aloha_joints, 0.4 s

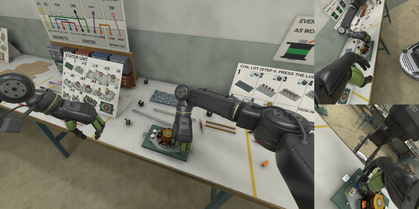R joints 80 13 -93 63 113 -104 -129, 446 -69 863, 1 1 -100, -100 -1 -1, 27, tips 19 22 124, 24 64 125, 6 63 126, -10 40 66, -21 39 59. L joints 124 81 -118 123 116 -60 -33, 360 254 1005, -1 1 -100, -36 93 1, 24, tips 15 -27 124, 24 -66 125, 6 -66 126, -10 -41 66, -21 -39 60. Torso joints 405. Base. Head 6 41. Camera 106 10 1382, 75 7 -66, 10 -100 0
[2.160, 1.412, -2.067, 2.143, 2.027, -1.047, -0.578, 0.25, 0.015, -0.027, 0.124, 0.024, -0.066, 0.125, 0.006, -0.066, 0.126, -0.010, -0.041, 0.066, -0.021, -0.039, 0.060, 1.401, 0.218, -1.629, 1.092, 1.969, -1.810, -2.244, 0.28, 0.019, 0.022, 0.124, 0.024, 0.064, 0.125, 0.006, 0.063, 0.126, -0.010, 0.040, 0.066, -0.021, 0.039, 0.059, 0.405, 0.000, 0.000, 0.000, 0.099, 0.719]

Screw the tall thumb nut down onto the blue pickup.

[2.162, 1.408, -2.066, 2.143, 2.027, -1.048, -0.574, 0.25, 0.015, -0.027, 0.124, 0.024, -0.066, 0.125, 0.006, -0.066, 0.126, -0.010, -0.041, 0.065, -0.021, -0.039, 0.060, 1.366, 0.391, -1.580, 1.241, 2.056, -1.530, -1.785, 0.19, 0.015, 0.022, 0.124, 0.024, 0.056, 0.125, 0.006, 0.053, 0.126, -0.010, 0.039, 0.065, -0.021, 0.040, 0.059, 0.404, 0.000, 0.000, 0.000, 0.101, 0.718]
